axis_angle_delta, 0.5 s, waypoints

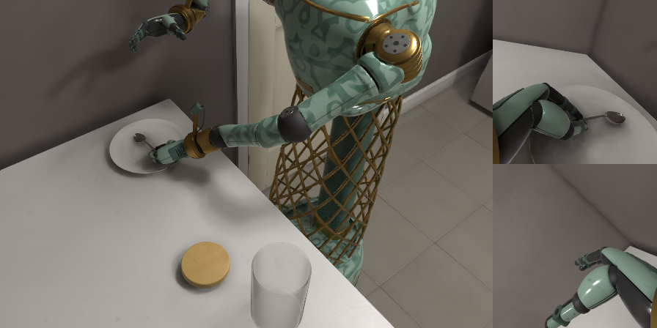R 399 -163 328, 43 90 11, 90 -43 -5, 81, tips 13 -10 103, 18 89 104, 3 90 105. L 447 -178 22, 8 -82 -56, -99 -13 6, 0, tips 14 -32 104, 14 -48 105, 6 -38 52. Camera 734 596 825, -40 -55 -73, -81 59 0

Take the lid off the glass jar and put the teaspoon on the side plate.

right position: 0.0 0.0 0.0; rotation: -0.68 -0.72 -0.12 0.1
left position: -0.1 0.0 -0.4; rotation: -0.93 0.12 0.35 0.2; thumb: 0.1 -0.9 -0.3; index: 0.1 0.8 -0.3; middle: 0.0 0.0 0.0
